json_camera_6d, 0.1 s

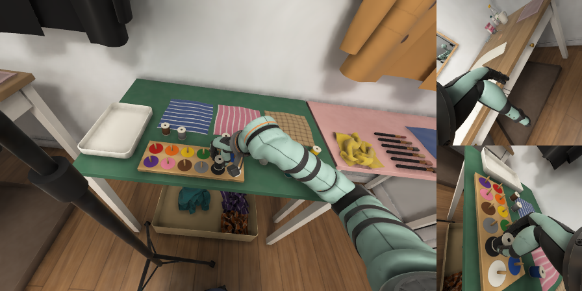R 2 45 522, -10 65 75, -66 -61 44, 22, tips 13 20 105, 18 55 106, 3 55 105. L -621 165 191, -10 64 76, 89 40 -22, 81, tips 13 10 103, 18 -89 104, 3 -89 105. Base. Head -20 32. Camera 485, 11 -65 -75
{"right": {"position": [0.002, 0.045, 0.522], "rotation": [-0.747, 0.450, -0.490, -0.657, -0.615, 0.437], "gripper": 0.022, "thumb": [0.013, 0.020, 0.105], "index": [0.018, 0.055, 0.106], "middle": [0.003, 0.055, 0.105]}, "left": {"position": [-0.621, 0.165, 0.191], "rotation": [0.440, -0.653, 0.616, 0.892, 0.397, -0.216], "gripper": 0.081, "thumb": [0.013, 0.010, 0.103], "index": [0.018, -0.089, 0.104], "middle": [0.003, -0.089, 0.105]}, "base": [0.000, 0.000, 0.000], "head": [-0.347, 0.559]}

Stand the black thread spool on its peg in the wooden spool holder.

{"right": {"position": [0.001, 0.050, 0.527], "rotation": [-0.747, 0.449, -0.490, -0.656, -0.615, 0.438], "gripper": 0.008, "thumb": [0.014, 0.032, 0.102], "index": [0.017, 0.046, 0.103], "middle": [0.004, 0.051, 0.104]}, "left": {"position": [-0.621, 0.165, 0.192], "rotation": [0.440, -0.653, 0.616, 0.892, 0.397, -0.215], "gripper": 0.081, "thumb": [0.013, 0.010, 0.103], "index": [0.018, -0.089, 0.104], "middle": [0.003, -0.089, 0.105]}, "base": [0.000, 0.000, 0.000], "head": [-0.346, 0.560]}
